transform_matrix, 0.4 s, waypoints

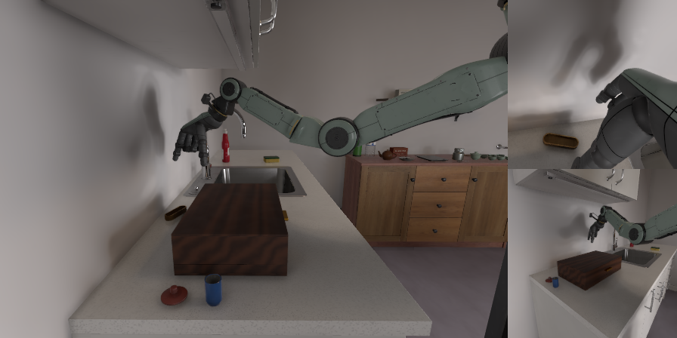R 863 -253 188, 17 25 -95, 83 -56 0, 82, tips 19 -13 148, 19 125 148, 8 52 89, -14 48 80. Base. Camera 628 582 354, 3 -97 -23, -100 -3 0
matrix: 0.534 0.829 0.170 0.863 0.791 -0.560 0.246 -0.253 0.299 0.003 -0.954 0.188; gripper: 0.082; thumb: 0.019 -0.013 0.148; index: 0.019 0.125 0.148; middle: 0.008 0.052 0.089; ring: -0.014 0.048 0.080
base: 0.000 0.000 0.000

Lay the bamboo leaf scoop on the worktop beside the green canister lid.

matrix: 0.554 0.814 0.176 0.867 0.774 -0.581 0.251 -0.249 0.307 -0.003 -0.952 0.182; gripper: 0.083; ring: -0.014 0.048 0.079
